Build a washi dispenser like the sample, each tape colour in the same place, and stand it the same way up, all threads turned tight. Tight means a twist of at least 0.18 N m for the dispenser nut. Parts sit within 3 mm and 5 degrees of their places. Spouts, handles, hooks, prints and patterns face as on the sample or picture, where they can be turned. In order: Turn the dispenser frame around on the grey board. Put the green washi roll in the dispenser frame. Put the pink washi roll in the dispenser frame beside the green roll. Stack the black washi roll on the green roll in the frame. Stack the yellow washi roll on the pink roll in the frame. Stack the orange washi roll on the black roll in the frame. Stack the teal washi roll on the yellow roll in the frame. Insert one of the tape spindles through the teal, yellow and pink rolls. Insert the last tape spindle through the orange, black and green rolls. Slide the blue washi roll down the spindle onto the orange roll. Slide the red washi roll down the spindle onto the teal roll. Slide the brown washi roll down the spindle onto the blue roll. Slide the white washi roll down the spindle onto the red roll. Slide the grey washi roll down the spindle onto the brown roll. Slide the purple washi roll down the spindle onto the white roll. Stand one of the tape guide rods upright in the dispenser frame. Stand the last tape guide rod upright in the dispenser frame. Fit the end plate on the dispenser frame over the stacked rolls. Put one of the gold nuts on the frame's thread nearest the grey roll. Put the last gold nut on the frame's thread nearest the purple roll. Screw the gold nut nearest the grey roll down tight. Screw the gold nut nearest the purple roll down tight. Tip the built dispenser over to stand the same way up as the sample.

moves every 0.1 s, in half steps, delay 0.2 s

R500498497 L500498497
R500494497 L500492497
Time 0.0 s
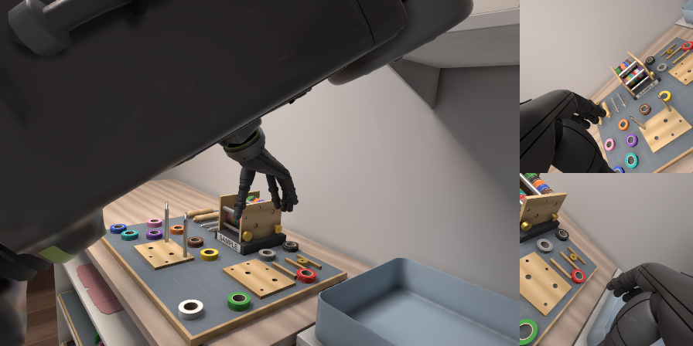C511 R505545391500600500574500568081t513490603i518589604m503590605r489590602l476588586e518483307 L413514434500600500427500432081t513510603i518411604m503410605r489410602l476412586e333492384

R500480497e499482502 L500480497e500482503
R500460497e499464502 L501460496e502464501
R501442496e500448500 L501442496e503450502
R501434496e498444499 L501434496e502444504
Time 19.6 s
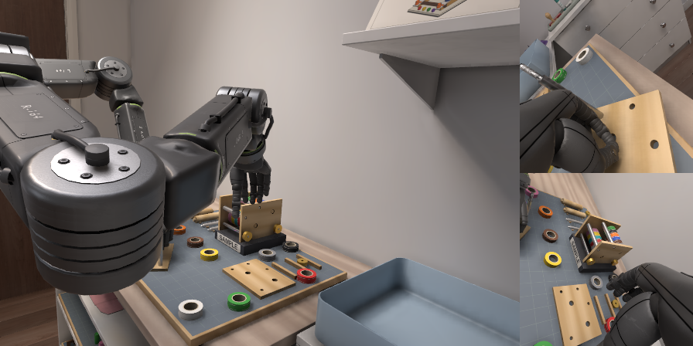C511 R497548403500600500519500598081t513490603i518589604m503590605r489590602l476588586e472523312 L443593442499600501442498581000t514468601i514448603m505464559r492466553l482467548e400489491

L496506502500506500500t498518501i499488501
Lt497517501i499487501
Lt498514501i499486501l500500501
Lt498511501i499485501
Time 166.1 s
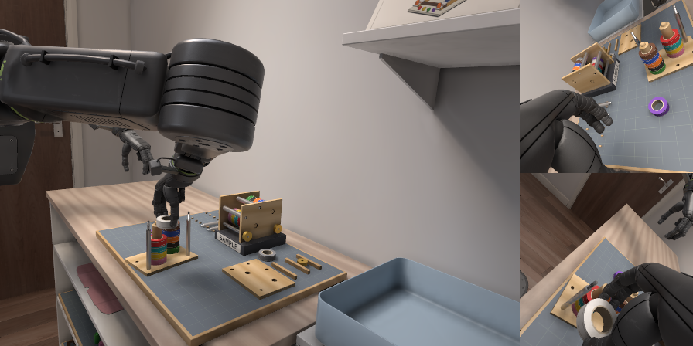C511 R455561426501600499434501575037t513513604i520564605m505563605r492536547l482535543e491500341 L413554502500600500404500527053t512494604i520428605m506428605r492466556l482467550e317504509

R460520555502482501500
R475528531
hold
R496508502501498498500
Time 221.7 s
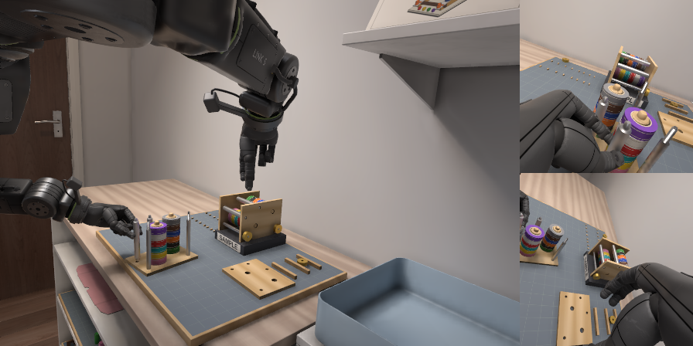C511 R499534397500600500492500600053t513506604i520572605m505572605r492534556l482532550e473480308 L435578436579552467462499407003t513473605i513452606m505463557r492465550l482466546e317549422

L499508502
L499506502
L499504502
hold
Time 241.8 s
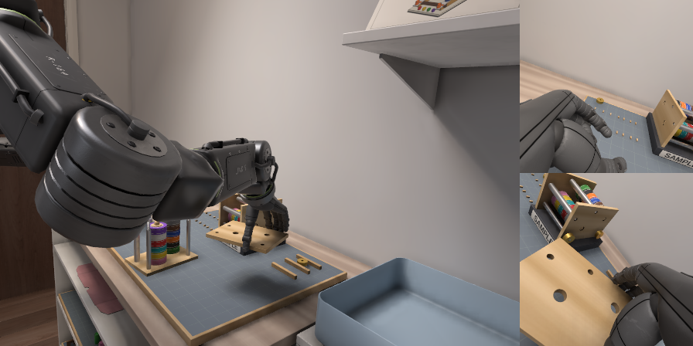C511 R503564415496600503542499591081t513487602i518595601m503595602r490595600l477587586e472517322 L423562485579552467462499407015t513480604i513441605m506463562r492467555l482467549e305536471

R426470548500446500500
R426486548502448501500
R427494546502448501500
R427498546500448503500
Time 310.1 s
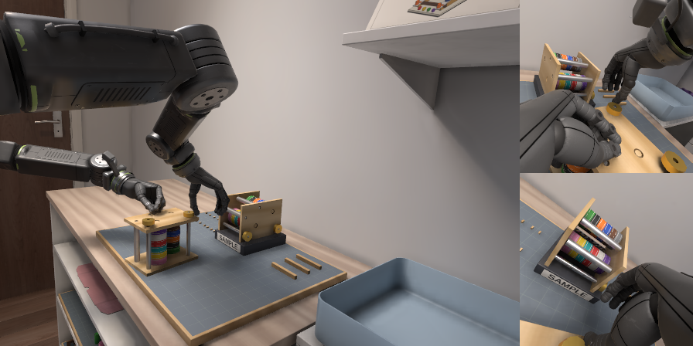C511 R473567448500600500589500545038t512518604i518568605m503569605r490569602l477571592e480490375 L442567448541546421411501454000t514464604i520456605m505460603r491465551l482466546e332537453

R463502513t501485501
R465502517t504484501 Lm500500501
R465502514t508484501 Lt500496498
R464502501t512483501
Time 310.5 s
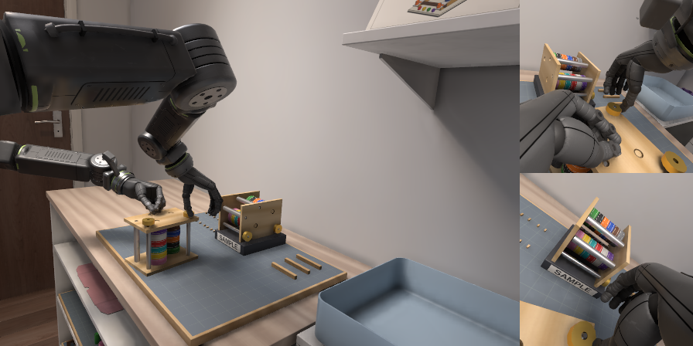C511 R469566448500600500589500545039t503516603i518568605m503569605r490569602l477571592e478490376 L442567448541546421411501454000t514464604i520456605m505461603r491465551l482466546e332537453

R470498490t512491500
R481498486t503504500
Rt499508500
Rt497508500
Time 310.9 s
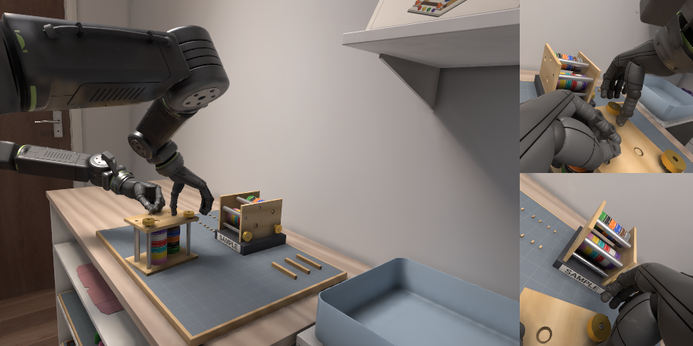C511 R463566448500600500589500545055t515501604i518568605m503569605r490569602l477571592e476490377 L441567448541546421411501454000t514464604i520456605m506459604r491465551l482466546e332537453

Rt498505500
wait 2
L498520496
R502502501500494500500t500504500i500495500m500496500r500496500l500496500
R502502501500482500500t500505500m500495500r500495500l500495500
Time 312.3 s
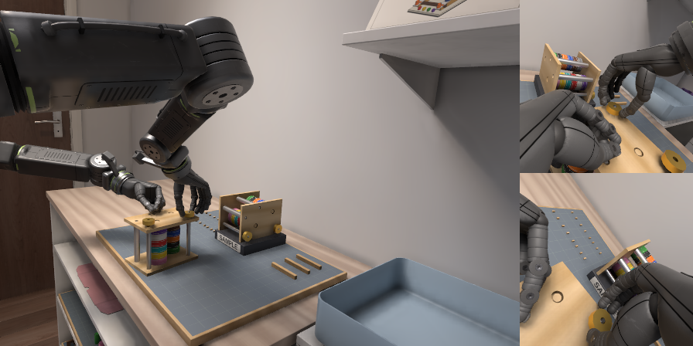C511 R463567447500600499535501594025t513521604i518558605m503561605r490562602l477564592e488489365 L442567448541546421411501454000t514464604i520456605m506459604r491465551l482466546e332537453

R505496504504394501500t499492502i500504501
R504496505504394501500t500497501
R505498504503388502500t500499500
R502500501502378504500
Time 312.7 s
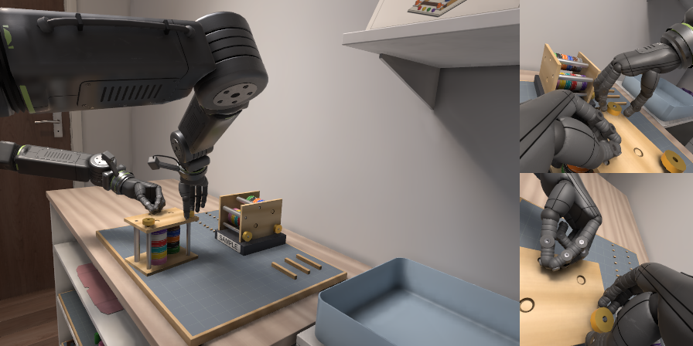C511 R463567447501600498473502596031t512517605i518561606m503561605r490562602l477564592e491493361 L442567448541546421411501454000t514464604i520456605m505459604r491465551l482466546e332537453

R501500498502374504500
R498500499502372504500e441556571 Lm500500501
R500500500502372504500i500499500
R497500500502398504500
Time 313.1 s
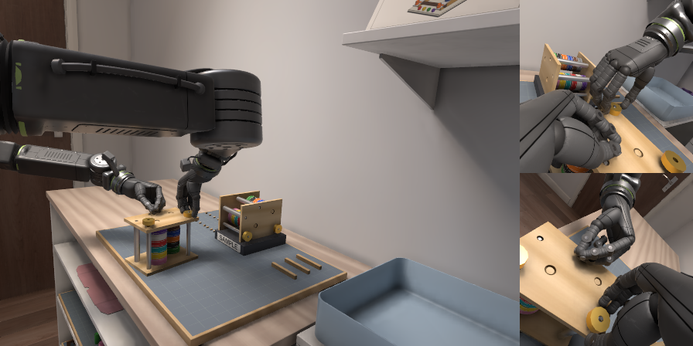C511 R464566447501600499421502561032t513517605i518562606m503561605r490562602l477564592e488508365 L442567448541546421411501454000t514464604i520456605m505460603r491465551l482466546e332537453

hold
Lm499501501
Lt500497498
R503500500498496499500
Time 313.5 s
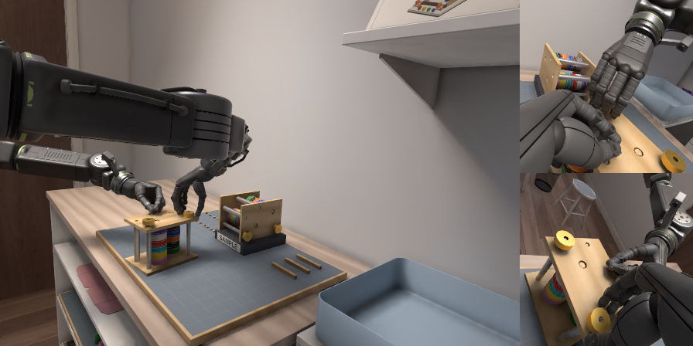C511 R463566447499600500401499515031t513517605i518561606m503561605r490562602l477564592e479511375 L441567448541546421411501454000t514464604i520456605m506459604r491465551l482466546e332537453

hold
hold
hold
Lt500496499
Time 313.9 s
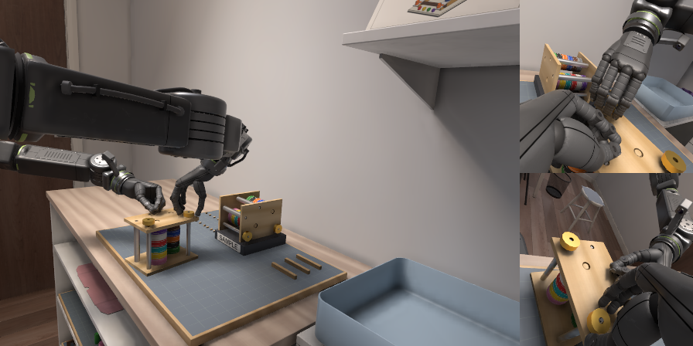C511 R463566447500600500401500512031t513517605i518561606m503561605r490562602l477564592e478511376 L442567448541546421411501454000t514464603i520456605m505460603r491465551l482466546e332537453

R500502500
R502504501501500498500 Lm500501501
R502506501
hold
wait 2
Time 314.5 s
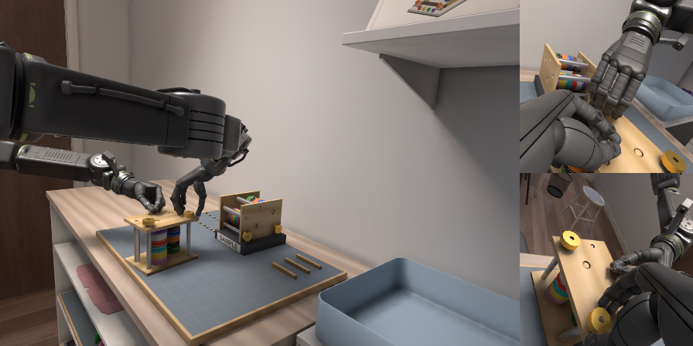C511 R463567447500600500401500512031t513517605i518561606m503561605r490562602l477564592e478511376 L442567448541546421411501454000t514464604i520456605m506460604r491465551l482466546e332537453

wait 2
Rt500504500i500495500m500496500r500496500l500496500
Rt500505500i500494500m500494500r500495500l500495500
Rt500505500i500494500r500495500l500495500
Rt500505500i500499500m500494500r500495500l500495500
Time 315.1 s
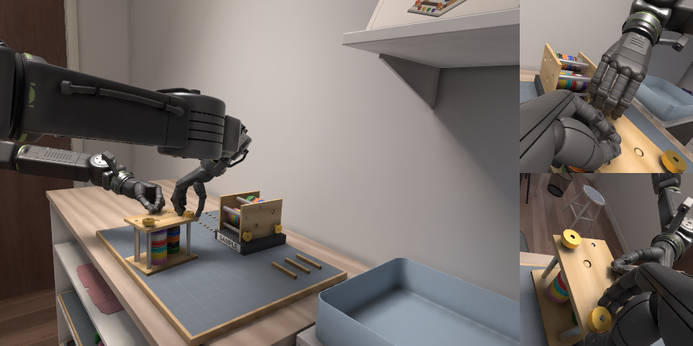C511 R463567447501600500401500512025t513520605i518558606m503558606r490559602l477560592e478511376 L441567448541546421411501454000t514464604i520456605m506459604r491465551l482466546e332537453

Rt500504500m500494500r500495500l500495500
Rt500501499i500497499m500498499r500495500l500494500
Rt502519494i499486496m500495497r500495500l500495500
Rt503531487i499480493m501492496r500496500 Lm499501500
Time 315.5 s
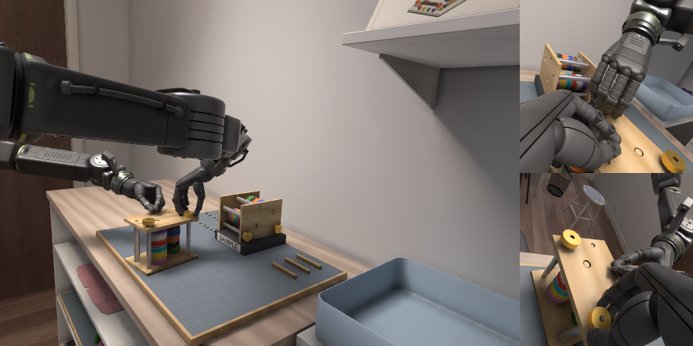C511 R463567447500600500401500512021t513522605i518557606m503555606r490553602l476554592e478511376 L441567448541546421411501454000t514464604i520456605m506459604r491465551l482466546e332537453

R501500498500504500500t503531486i499480493m501491496
R501500498500518500500t503530486i499479492m501490496r500498500l501498500
R500500500500532503500t504530486
R500500500500544503500t504531485i499478492m500489496e541492461
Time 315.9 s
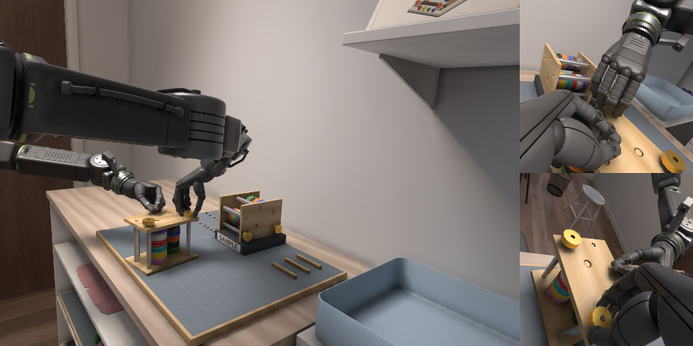C511 R464567447501600500401501514017t513526604i518556606m503554605r490549602l477551592e478511375 L442567448541546421411501454000t514464604i520456605m506460603r491465551l482466546e332537453

R500500500500550503500t505532484
R500500500500552500500t505531485
R498500499500548500500t506529486i498479492m501491496
R498500499500532500500
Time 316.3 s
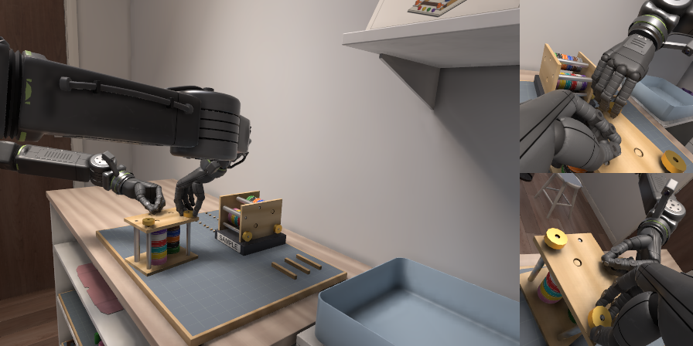C511 R464567447500600500408500539015t510526604i519555606m502553605r490548602l477549592e485510369 L442567448541546421411501454000t514464604i520456605m506460603r491465551l482466546e332537453

Rt509529487
Rt511530486m501490496
Rt512534482i497478490m501488495
R500500500500502500500t513537478i497476489m501487494
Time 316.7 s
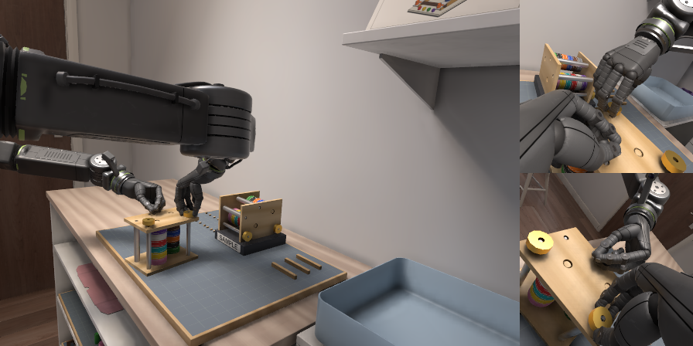C511 R463567447500600500414500551015t508526604i519554606m503554605r490548602l477549592e488509366 L442567448541546421411501454000t514464604i520456605m506460603r491465551l482466546e332537453

Rt514539476i497474488
hold
Rm500486494
R500500500500508500500t514539476
R499500502500522500500
R499500502500532500500
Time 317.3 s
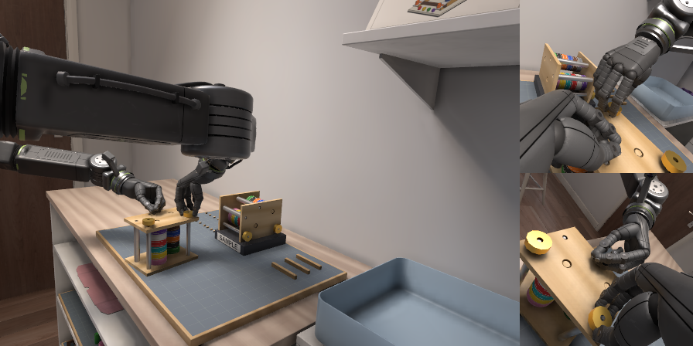C511 R464567447500600500414500552015t508527603i520554606m503554605r490548602l477549592e488509365 L442567448541546421411501454000t514464604i520456605m506460603r491465551l482466546e332537453

R499500502500538500500t515539475i497474487
R499500502500532500500e512478487
hold
hold
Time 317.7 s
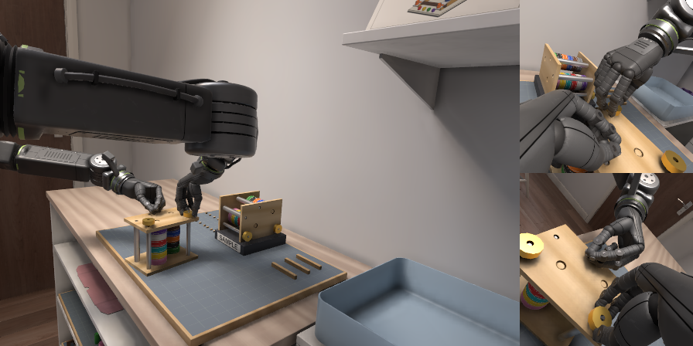C511 R464567447500600500424500565015t508527603i519554606m503553605r490548602l477549592e490507362 L442567448541546421411501454000t514464604i520456605m506460603r491465551l482466546e332537453

Rt516539475m501487494
hold
hold
R500500500500514500500
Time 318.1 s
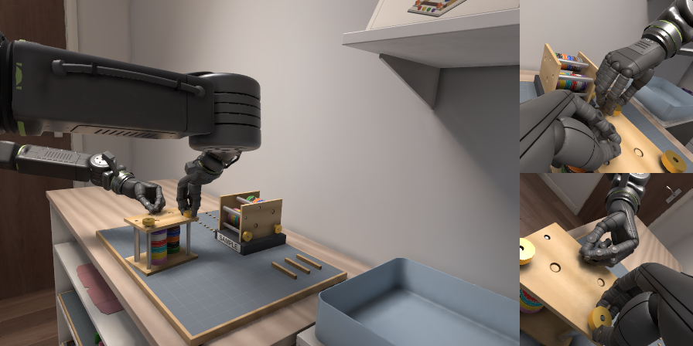C511 R463567447500600500428500569015t509526604i518555605m503553605r490548602l477549592e491506362 L442567448541546421411501454000t514464604i520456605m506460603r491465551l482466546e332537453

R500500500500526500500
R499500502500538500500
R497500500500540500500
R497500500500530500500t516540474
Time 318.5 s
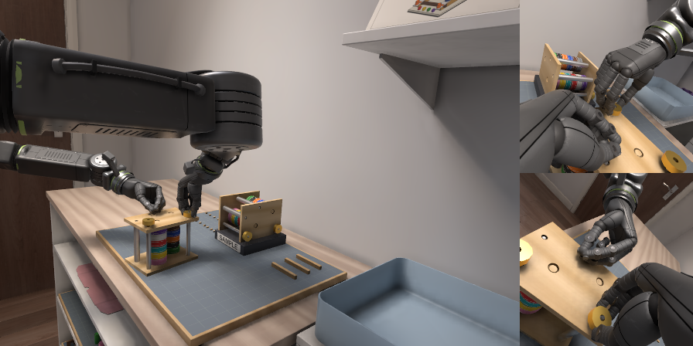C511 R464567447500600500433500574015t510526604i518555606m503553605r490548602l477549592e492504361 L442567448541546421411501454000t514464604i520456605m506460603r491465551l482466546e332537453

hold
hold
hold
hold
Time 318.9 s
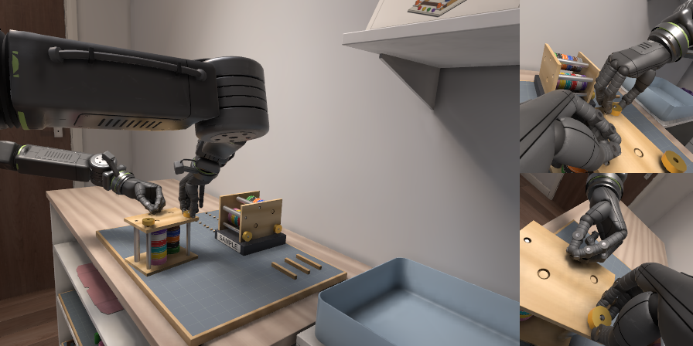C511 R464567447500600501444499583015t510526604i518555605m503553605r490548602l477549592e492501360 L442567448541546421411501454000t514464604i520456605m506460603r491465551l482466546e332537453

hold
R497500500500514500500
R497500500500528500500
R497500500500538500500e493450510
R497500500500538500500
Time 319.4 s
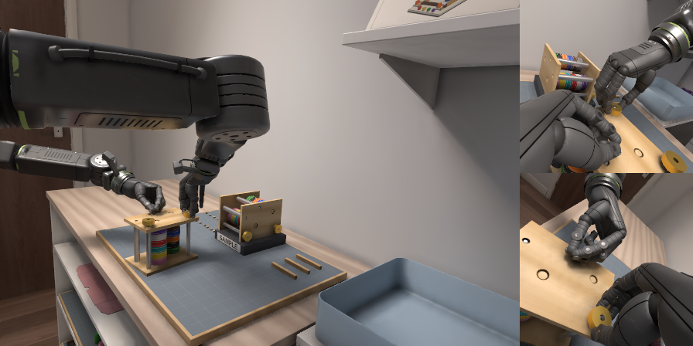C511 R464567447500600501447499585015t510526604i518555605m503553605r490548602l477549592e492499360 L442567448541546421411501454000t514464604i520456605m505460603r491465551l482466546e332537453

R497500500500530500500
hold
hold
hold
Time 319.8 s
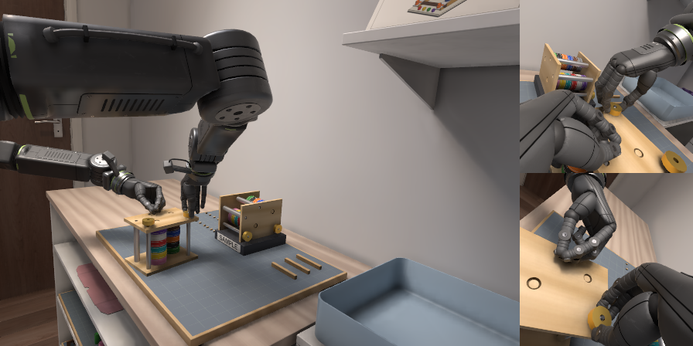C511 R463567447500600501463499593015t509526604i518555605m503553605r490548602l477549592e491492361 L442567448541546421411501454000t514464604i520456605m505460603r491465551l482466546e332537453

hold
hold
R496500502498514499500
R496500502498526499500e487470511
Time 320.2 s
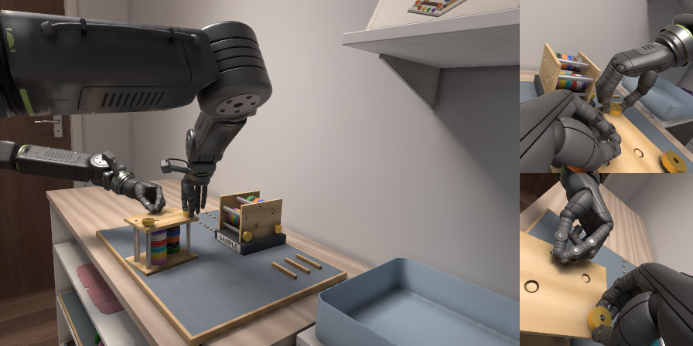C511 R463567447500600501465499594015t509526604i518555605m503553605r490548602l477549592e491492361 L442567448541546421411501454000t514464604i520456605m505460603r491465551l482466546e332537453

R496500502498538499500e487472511
R498500503500540500500
R498498503500532500500e495496506
hold
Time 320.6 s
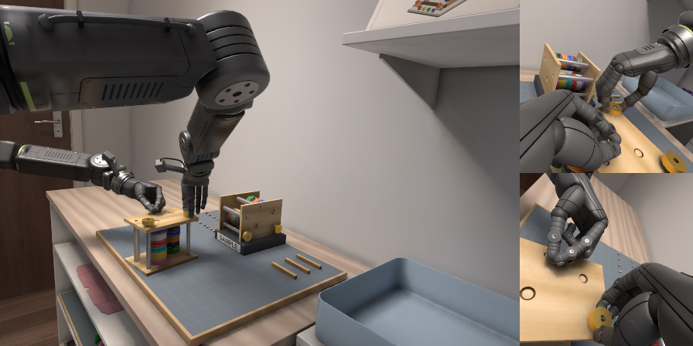C511 R463567447500600500480500598015t506527603i518554605m503554605r490548602l477549592e490488362 L442567448541546421411501454000t514464604i520456605m505460603r491465551l482466546e332537453

hold
hold
hold
R498500503500502500500
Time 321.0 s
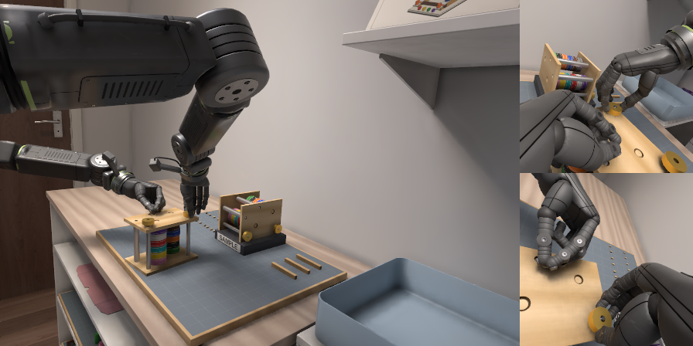C511 R463567447500600500487500599014t506527603i518554605m503554605r490548602l477549592e490488362 L442567448541546421411501454000t514464604i520456605m505460603r491465551l482466546e332537453

R498500503500506500500
R498500503500514500500
R498500503500522500500
R498500503498528499500
R498498503498526499500
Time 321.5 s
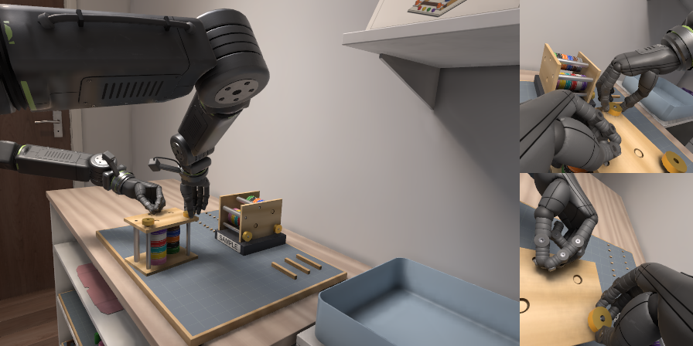C511 R463567447499600501492499600014t505527603i519554605m502553605r490548602l477549592e490488362 L442567448541546421411501454000t514464604i520456605m505460603r491465551l482466546e332537453

hold
hold
hold
R498500503500504500500
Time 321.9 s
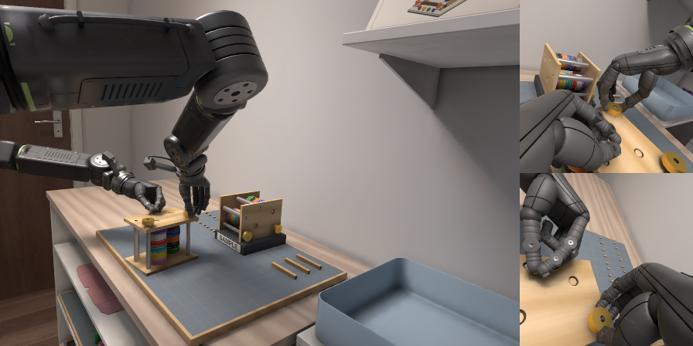C511 R463567447500600500502500600013t504527603i519554605m502552605r490548602l477549592e490489363 L442567448541546421411501454000t514464604i520456605m505460603r491465551l482466546e332537453

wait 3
Rt518533483i498480492m501492497
Rt507512497i499493498m500497499
Rt500499500i500501500m500501500r500501500
Rt501499500i499502500r500502500l500502500
Rt502499500i500503500m500501500r500503500l500503500
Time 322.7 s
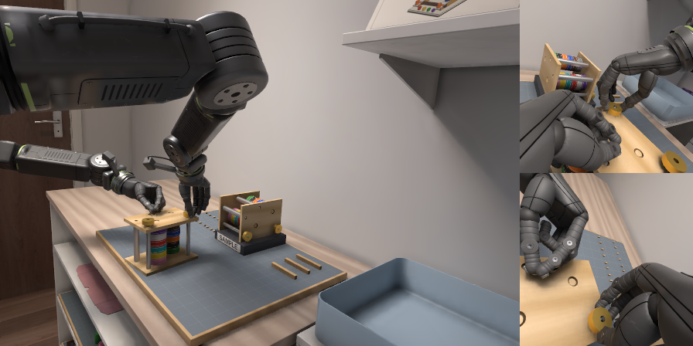C511 R463567447499600500503500600014t503527603i519553605m502553605r490548602l477549592e490489363 L442567448541546421411501454000t514464604i520456605m505460603r491465551l482466546e332537453

R500500500t502499500i500503500m500502500r500503500l500504500
Rt504494500i500506500m500506500r500507500l500507500
Rt508489501i499509500m501511500r500510500l500510500
Rt511489501i499506500m501508500r500510500l500510500
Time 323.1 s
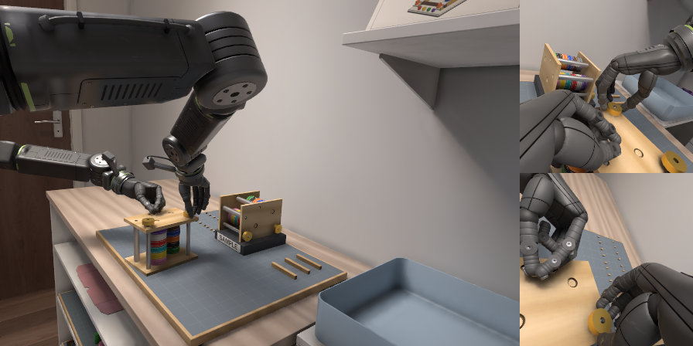C511 R463567447500600500503500600020t502524603i519557605m502555605r490551602l477553592e489489363 L442567448541546421411501454000t514464604i520456605m505460603r491465551l482466546e332537453

Rt507495501i499502500m501503500r500508500l500508500
Rt503500501r500504500
hold
hold
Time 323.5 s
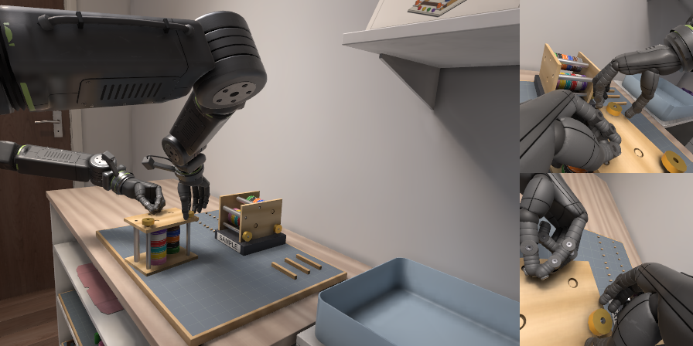C511 R463567447500600500504500600038t512513604i518564605m503564605r490563602l477564592e489489363 L442567448541546421411501454000t514464604i520456605m506460603r491465551l482466546e332537453

Rt500501500
hold
R500502500
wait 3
R500492500
R500480500
R498462499e499468492
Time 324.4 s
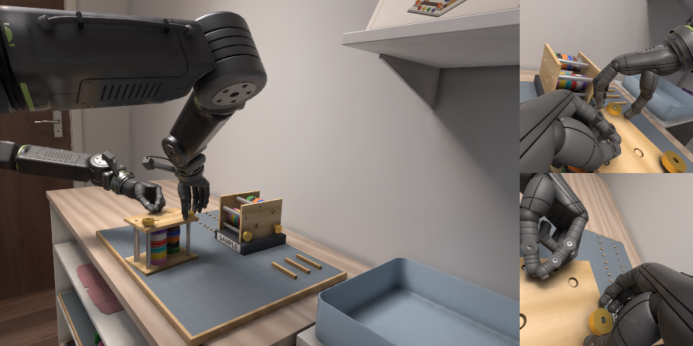C511 R463567447500600500504500600035t513515604i518563605m503563605r490563602l477565592e489489363 L442567448541546421411501454000t514464604i520456605m506460603r491465551l482466546e332537453

R495452494500504500500
R485460484500512500500
R474476471500522500500
R462490457498530499500
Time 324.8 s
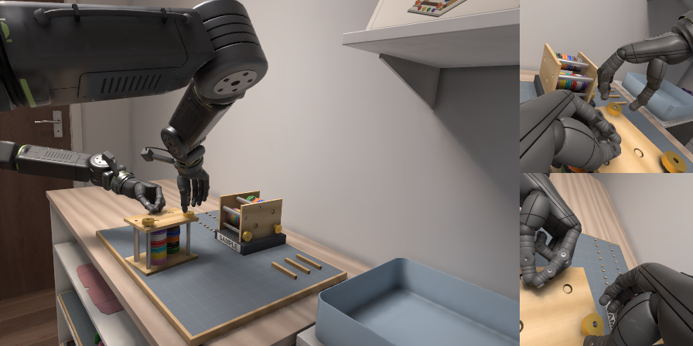C511 R462561446500600500506500600035t513515604i518563605m503563605r490563602l477565592e489484362 L442567448541546421411501454000t514464604i520456605m506460603r491465551l482466546e332537453

R454496447500538500500
R448498442500544500500e498496503
R445500440500546500500e491496513
R445500440500544500500e487496518
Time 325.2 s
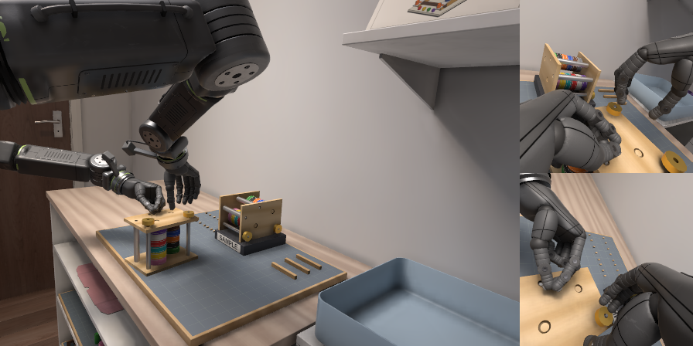C511 R455560439500600500524500597035t513515604i518563605m503563605r490563602l477565592e490483361 L442567448541546421411501454000t514464604i520456605m506460603r491465551l482466546e332537453

R450502444500540500500e481496523
R461500455500532500500e483498520
R472500467500524500500
hold
